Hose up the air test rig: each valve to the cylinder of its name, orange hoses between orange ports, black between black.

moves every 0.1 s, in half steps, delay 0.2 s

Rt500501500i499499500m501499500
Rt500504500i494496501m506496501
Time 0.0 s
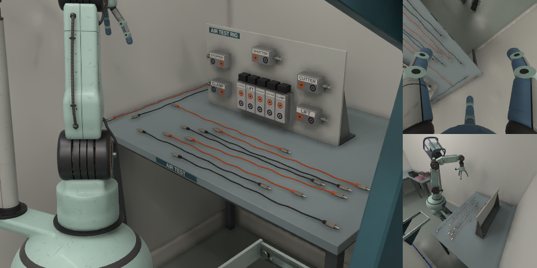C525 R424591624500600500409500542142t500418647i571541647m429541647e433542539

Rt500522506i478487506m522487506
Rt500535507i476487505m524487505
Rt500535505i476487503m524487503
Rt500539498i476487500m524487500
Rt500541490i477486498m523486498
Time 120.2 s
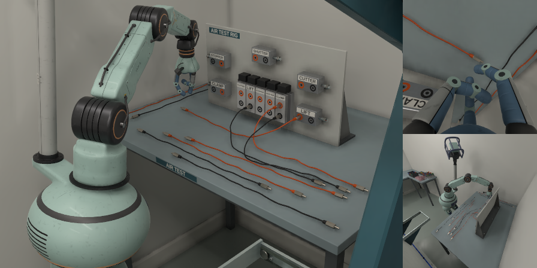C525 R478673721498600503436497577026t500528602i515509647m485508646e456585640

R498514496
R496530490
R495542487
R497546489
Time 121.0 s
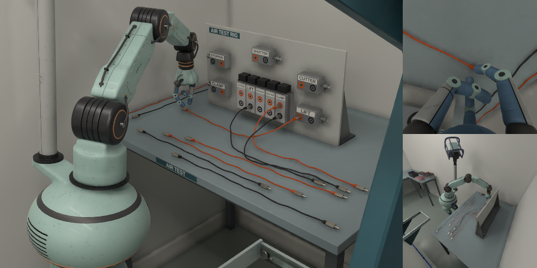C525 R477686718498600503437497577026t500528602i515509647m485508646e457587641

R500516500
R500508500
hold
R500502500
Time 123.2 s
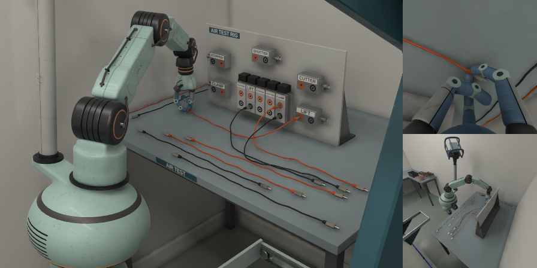C525 R477690718502600497437504578015t500527599i512503644m493501642e456592644

hold
R500498500497500497500
R499490499
R496480496
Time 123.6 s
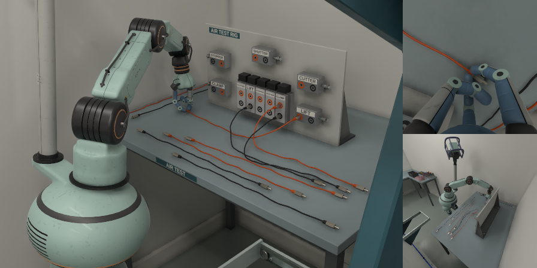C525 R477690719509599489438514577015t500527599i512503644m493500642e453596647

R494470494
R494464494
R494462494
R494464494
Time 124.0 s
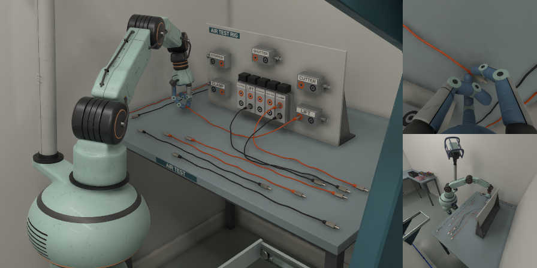C525 R476684718509599489438514577015t500527599i512504644m493500642e453592645

R496478496
R499492499
hold
hold
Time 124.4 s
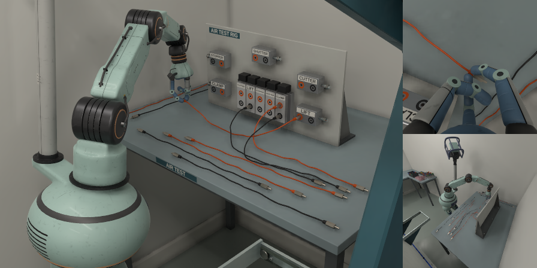C525 R475679717509599489438514577015t500527600i512504644m493500642e452589643

hold
hold
R508482483501510501500
R518464467503520503500
R523454456503528503500
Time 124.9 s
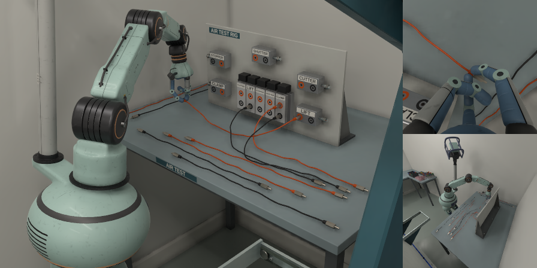C525 R475677716508599489440513579015t500527599i512504644m493500642e452587642

R524456451503534503500
R524462454504536501500
R526466456504536501500
R526468456506536503500
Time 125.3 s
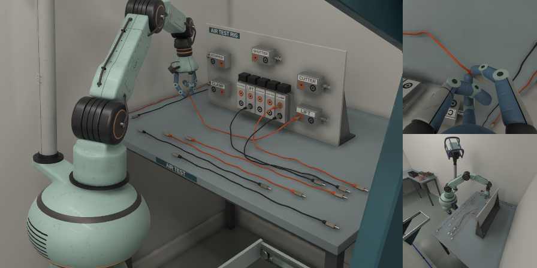C525 R481668706504600491461510591015t500527599i512504644m493500642e455575633

R526472458506536503500
R526476458504536501500
R527480460504534501500
R529482461504536501500
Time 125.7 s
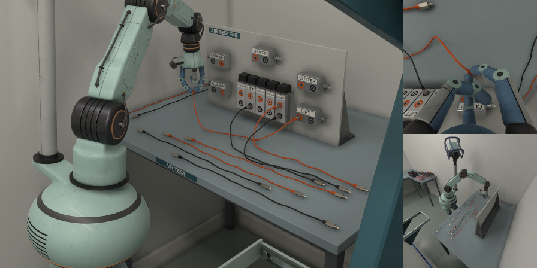C525 R486662696501600495488505599015t500527599i512504644m493500642e457567624

R532484461503536500500
R533486462504534498500
R536486462504536498500
R539488462504536498500
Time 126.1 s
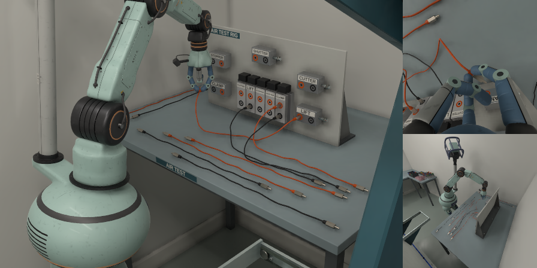C525 R493658688500600498515502599015t500527599i512504644m493500642e459562617

R540494464504534498500
R546496466506536497500
R550500468506536497500
R560506472506536497500
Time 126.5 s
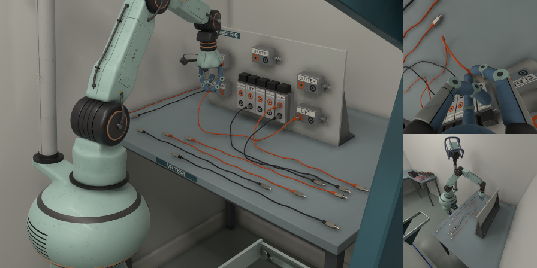C525 R503656680501600502541498591015t500527600i512504644m493500642e461558611

R566516477503534497500
R566524491503524497500
R561528506503514497500
R550528512
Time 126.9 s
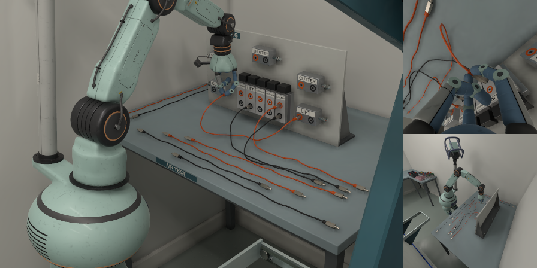C525 R517659676504600505562494578015t500527599i512504644m493500642e466561610

R537526516
R524524515
R516518512
R507508507
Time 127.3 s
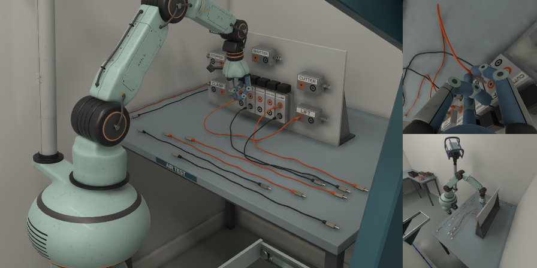C525 R525665679504600505564493577015t500527599i512504644m493500642e472567614

hold
hold
hold
hold
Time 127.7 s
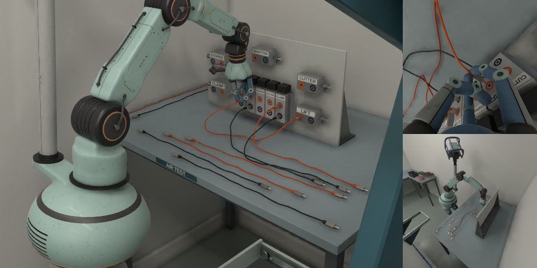C525 R526666679504600505564493577015t500527599i512504644m493500642e473568615

hold
R506498506500498500500t500501501
R512496508500496500500t500501502
R512500508500496500500
R509504505t500501502
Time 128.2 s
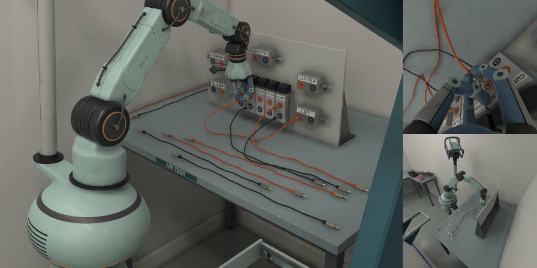C525 R527666680504600505563493578015t500528600i512504644m493500642e474569616

R507506501
R507506501t500500499
R507506501
R507506501
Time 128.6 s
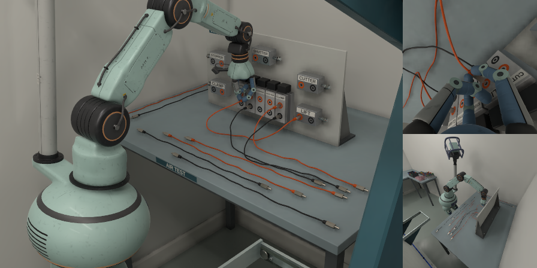C525 R529667681504600505562493578016t500529602i512504644m493500642e475571617

R507504501
R507502504
R506500506501500499500
R506498506503500497500
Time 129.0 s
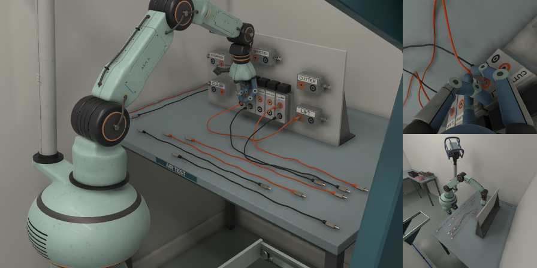C525 R530668682504600505562493578016t500528601i512503644m493500642e476572617

R504494504508500494500
R504492504511500491500
R503492503512500490500
R503492503512500490500
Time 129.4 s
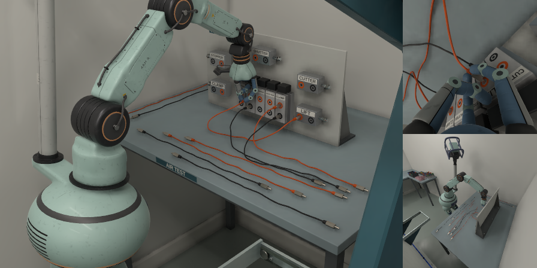C525 R531667682508599510561487578016t500528601i513501643m494498641e475570616

R503492503512500490500
R503492503512500490500
hold
hold
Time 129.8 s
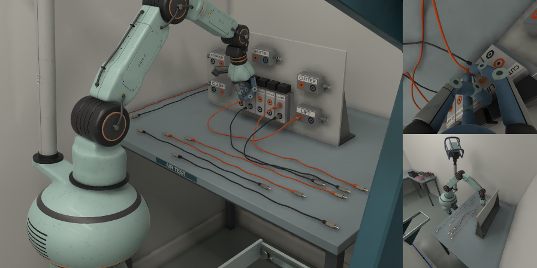C525 R531666682515597519560476576016t500528601i513500643m493497641e472565612

hold
hold
R504500504508500494500
R504500504514500488500
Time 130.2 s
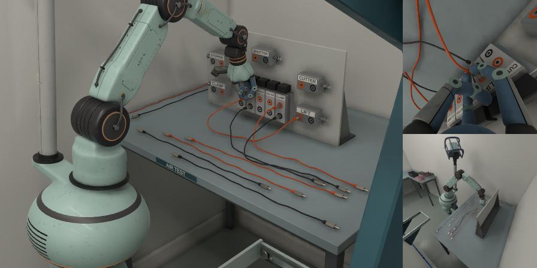C525 R531665682515597520560475576016t500528601i513500643m493497641e471565612

R504498504517500485500
R506500506518500487500
R509500508515500490500
R510500510510500493500t500499499
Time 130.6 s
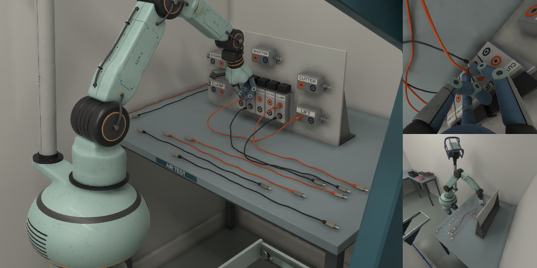C525 R531666683524592530557462572017t500528601i513499643m494495640e469561609

R512498511507500493500m509506498
R512496511506500494500
Rt500500501i491505498m508508499
Rm507509499
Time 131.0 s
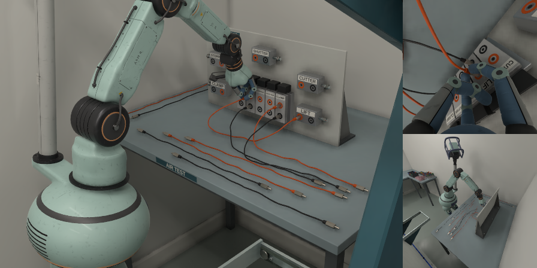C525 R532665684527590535555456571018t500527600i513498642m494492639e469561608

R509500508t500501502m506510500
hold
hold
R513500510
R514500511
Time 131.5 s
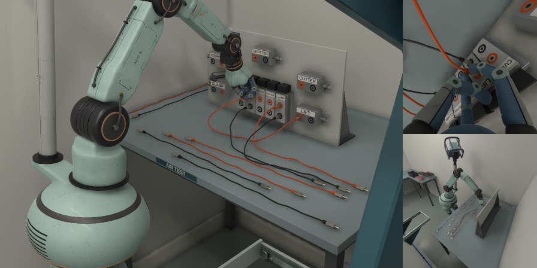C525 R532665684527589535555455570018t500528602i513498642m494492638e469561608

R512500511
hold
hold
R504502504500500500500
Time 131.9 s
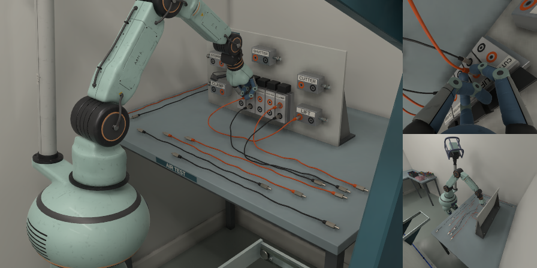C525 R533665685527589535555455570020t500528602i513500643m495489637e469561608

R499502499499502501500
R496504496497502503500
R493504493497500503500
R491502492497500503500
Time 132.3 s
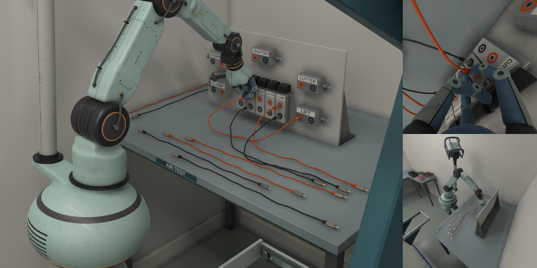C525 R532665684526590534556457571018t500528602i513504644m494494639e469561608

R490502490497500503500
Rt500499498m507505498
Rm507504497
Rm508504498
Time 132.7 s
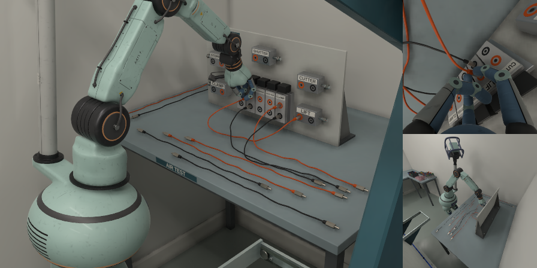C525 R531666682525591532557459571017t500528601i512509645m493500642e468560608

R499498499m508505498
Rt500501501i504502500m493504501
Ri507504499m492504499
Rt500501502
Ri505503501m491505501
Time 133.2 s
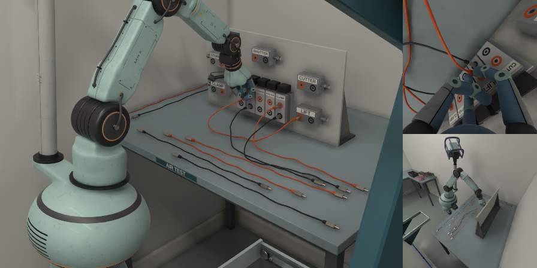C525 R531666682525591532557459572019t500528600i513509644m491502642e468560607

Ri500499502m496504503
Rt500499498i498497502m500503503
Ri497497502m503501503
Rm502501502
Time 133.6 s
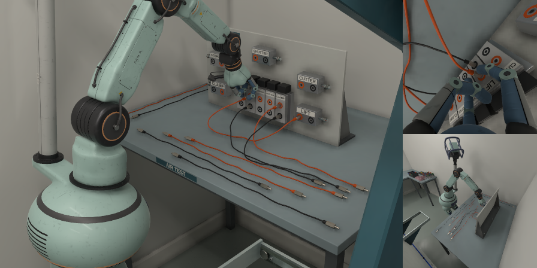C525 R531666682525591532557459572030t500528602i518512645m482507644e468560607

Ri498499500
Ri499499500
Rt500500501
Rt500501501
Rt500501502
R499502499
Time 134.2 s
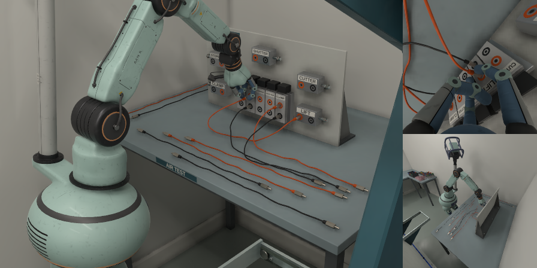C525 R531666682525591532557459572027t500528601i515509647m484509646e468560607

R493504496501508499500
R489506495503516497500
R486506492503518497500
R487506493503516497500
R493504496
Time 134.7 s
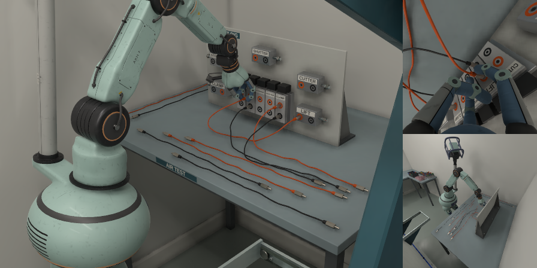C525 R529667681529590531563457565027t500529602i515509647m484509646e466559607

hold
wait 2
Ri487493494m512493495
Ri487492493m513493494
Ri487492493m513493494
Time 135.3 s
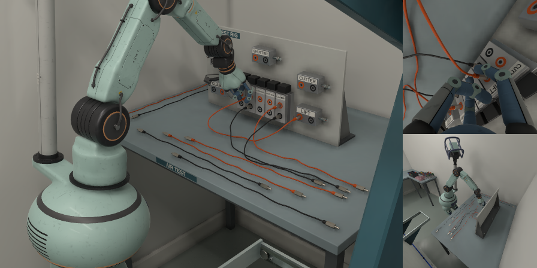C525 R528667680531590531565456563026t500529602i515509647m485509646e465558607

Ri487493491m513493492
Ri486494491m514493491
Rm513494491
Ri487495492m512495492
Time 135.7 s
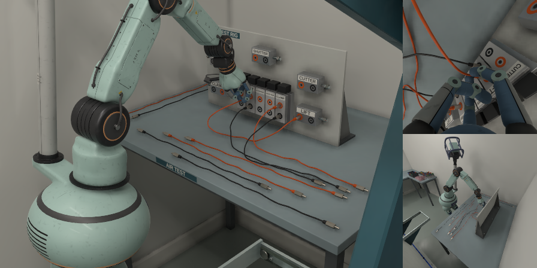C525 R528667680531590531564456563014t500528602i508502643m492503643e465558607

Ri488496492m512496492
hold
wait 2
R499496501
R503494506
